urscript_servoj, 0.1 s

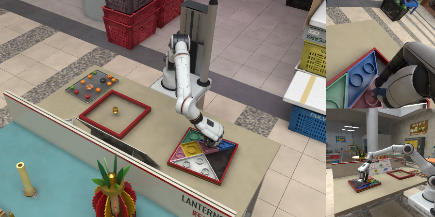R joints -36 36 71 16 84 -114, 495 498 55, -4 0 -100, -40 91 2, 0, tips 21 54 176, 23 79 178, 9 63 94, -14 59 84, -31 56 76. Torso joints 342. Base. Camera 1650 963 1348, -63 -41 -66, -56 83 2
servoj([-0.6361, 0.6296, 1.2369, 0.2793, 1.4644, -1.9874])
rq_move(255)
set_thumb([0.021, 0.054, 0.176])
set_index([0.023, 0.079, 0.178])
set_middle([0.009, 0.063, 0.094])
set_ring([-0.014, 0.059, 0.084])
set_little([-0.031, 0.056, 0.076])
set_torso([0.342])
set_base([0.000, 0.000, 0.0000])

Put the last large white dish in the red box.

servoj([-0.6365, 0.6221, 1.2101, 0.2588, 1.4983, -1.9753])
rq_move(254)
set_middle([0.009, 0.062, 0.101])
set_ring([-0.014, 0.058, 0.088])
set_little([-0.030, 0.055, 0.081])
set_base([0.000, 0.000, -0.0001])
